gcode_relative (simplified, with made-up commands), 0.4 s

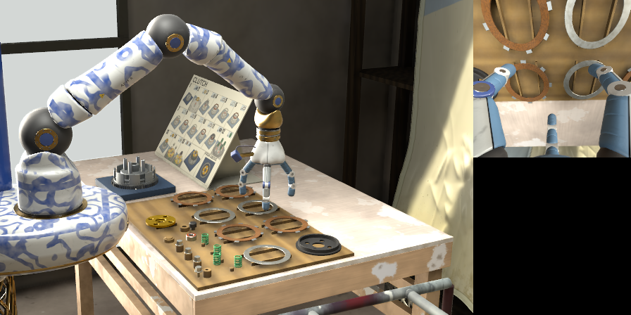R 589 126 80, -1 0 -100, 27 96 0, 126, tips 0 -71 147, 62 35 147, -61 35 147. Base. Camera 144 -1590 708, 20 94 -29, 98 -21 1

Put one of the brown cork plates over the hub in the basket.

G91 G1 X33.9 Y-38.9 Z-10.8 A0.0 B0.0 C0.0 S126.4
